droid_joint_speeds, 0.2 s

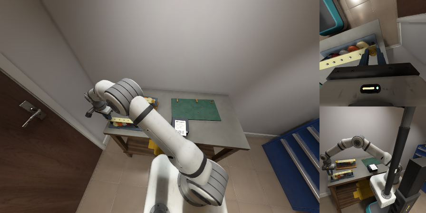R joints -62 53 72 0 55 -106, 374 588 94, 0 0 -100, 21 98 0, 22. Torso joints 520. Base. Head 8 51. Camera -1 160 746, 63 8 -77, 13 -99 0

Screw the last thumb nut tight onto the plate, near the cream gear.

[0.00, 0.00, 0.01, 0.01, -0.02, 1.99, 1.00, 0.000, 0.000, 0.000, 0.00, 0.00, 0.00]
